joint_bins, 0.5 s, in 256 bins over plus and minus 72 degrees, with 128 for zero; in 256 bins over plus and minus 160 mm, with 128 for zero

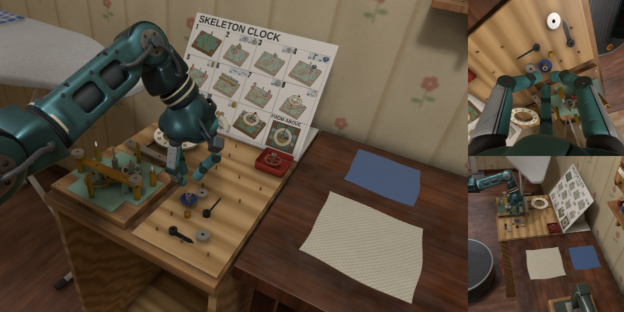R joints -19 8 101 -32 -85 -129, 459 69 850, 0 0 -100, -80 59 0, 17, tips 0 -17 152, 15 8 153, -15 8 153. Torso joints 726. Base. Camera 169 -356 1263, 56 59 -58, 76 -64 9

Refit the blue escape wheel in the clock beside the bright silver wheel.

129 128 125 128 130 130 30 128 128 128 128 128 128 128 128 128 128 128 128 128
